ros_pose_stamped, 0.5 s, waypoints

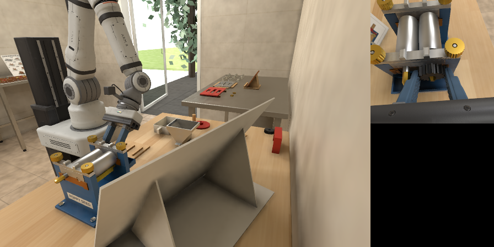R 370 -190 956, -1 -71 -71, -100 2 0, 39. Base. Camera 786 -554 1245, -39 83 -39, 91 41 -2
pose: {position: {x: 0.3696, y: -0.1896, z: 0.9563}, orientation: {x: 0.648, y: -0.658, z: 0.268, w: 0.274}}
gripper: {position: 0.0389}
base: {forward: 0.0000, left: 0.0000, turn_left: 0.000}

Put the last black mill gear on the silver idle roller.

pose: {position: {x: 0.3697, y: -0.1896, z: 0.9561}, orientation: {x: 0.648, y: -0.658, z: 0.268, w: 0.275}}
gripper: {position: 0.0539}
